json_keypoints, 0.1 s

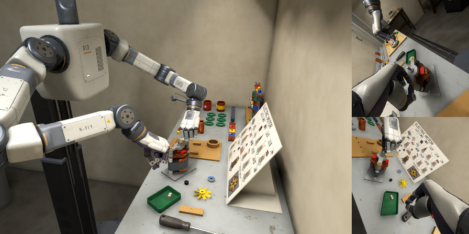R 441 -202 178, -2 -1 -100, 86 50 -2, 0, tips 13 38 123, 19 48 125, 7 44 68, -10 41 61, -21 40 55. L 492 63 131, 5 0 -100, 15 99 1, 0, tips 18 -35 106, 19 -57 108, 7 -44 74, -10 -40 66, -22 -39 59. Base. Camera 668 -846 644, -22 89 -39, 97 24 -1
{"right": {"points": [443.3, -200.1, 298.1, 432.4, -206.6, 178.3, 449.6, -196.5, 177.9], "thumb": [12.7, 37.9, 123.4], "index": [19.1, 48.0, 124.7], "middle": [6.5, 43.7, 68.4], "ring": [-9.9, 41.0, 60.5], "little": [-21.1, 39.7, 54.7]}, "left": {"points": [485.6, 62.2, 251.3, 493.7, 72.7, 131.6, 490.7, 52.6, 131.4], "thumb": [17.5, -35.1, 105.8], "index": [18.5, -57.1, 107.7], "middle": [6.7, -43.7, 73.7], "ring": [-9.9, -40.3, 65.6], "little": [-21.5, -39.5, 59.4]}, "base": [0.0, 0.0, 0.000]}

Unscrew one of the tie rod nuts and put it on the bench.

{"right": {"points": [443.5, -200.3, 298.3, 432.6, -206.8, 178.5, 449.8, -196.7, 178.1], "thumb": [14.4, 41.8, 122.1], "index": [19.0, 50.1, 124.5], "middle": [6.5, 43.7, 68.3], "ring": [-10.1, 41.3, 61.0], "little": [-20.6, 39.7, 54.5]}, "left": {"points": [486.7, 61.3, 251.4, 490.8, 73.4, 131.6, 493.9, 53.6, 131.4], "thumb": [18.5, -39.0, 104.5], "index": [19.1, -53.4, 106.0], "middle": [6.7, -43.7, 70.7], "ring": [-9.9, -40.0, 63.3], "little": [-20.5, -39.5, 57.3]}}
